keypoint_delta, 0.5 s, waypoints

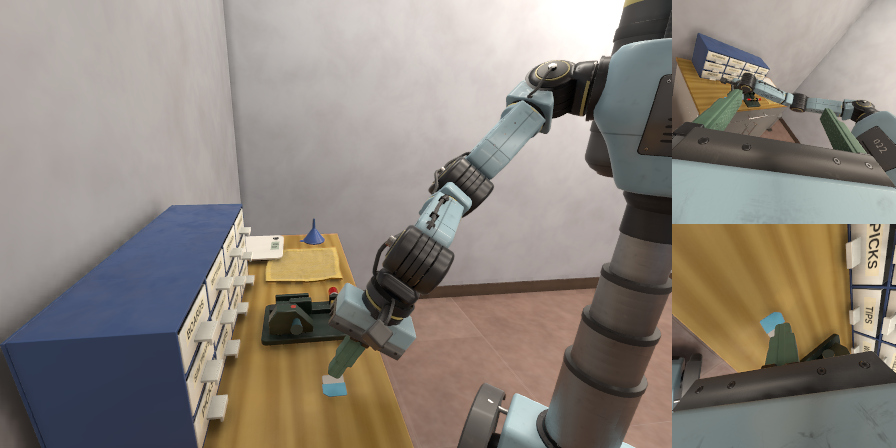R 6 366 391, -49 87 3, -87 -49 5, 0. L 459 -21 194, -76 7 65, 58 -39 72, 110. Camera 1226, 0 33 94, 100 -1 0

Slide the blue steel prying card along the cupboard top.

R490527508499500498499500498 L500500500
